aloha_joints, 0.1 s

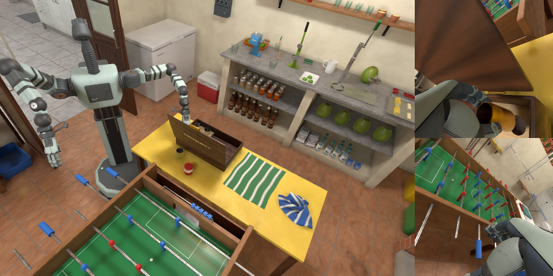R joints 155 28 16 116 27 -2 -18, 520 -246 318, 0 0 -100, 100 0 0, 81, tips 13 -10 103, 18 89 104, 3 90 105, -11 90 102. L joints 93 111 72 111 40 1 -99, 347 493 140, 0 -1 -100, -99 11 -1, 28, tips 12 -19 104, 20 -59 105, 4 -60 105, -8 -36 46. Torso joints 809. Base. Camera 1474 92 1281, -62 33 -71, 39 92 8
[1.630, 1.940, 1.260, 1.942, 0.692, 0.010, -1.722, 0.35, 0.012, -0.019, 0.104, 0.020, -0.059, 0.105, 0.004, -0.060, 0.105, -0.008, -0.036, 0.046, 2.711, 0.494, 0.282, 2.029, 0.479, -0.027, -0.322, 1.00, 0.013, -0.010, 0.103, 0.018, 0.089, 0.104, 0.003, 0.090, 0.105, -0.011, 0.090, 0.102, 0.809, 0.000, 0.000, 0.000]

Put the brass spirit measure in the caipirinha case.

[1.621, 1.911, 1.157, 1.908, 0.581, 0.027, -1.748, 0.17, 0.014, -0.045, 0.095, 0.018, -0.045, 0.101, 0.004, -0.046, 0.100, -0.008, -0.036, 0.046, 2.714, 0.495, 0.282, 2.033, 0.480, -0.027, -0.322, 1.00, 0.013, -0.010, 0.103, 0.018, 0.089, 0.104, 0.003, 0.090, 0.105, -0.011, 0.090, 0.102, 0.809, 0.000, 0.000, 0.000]
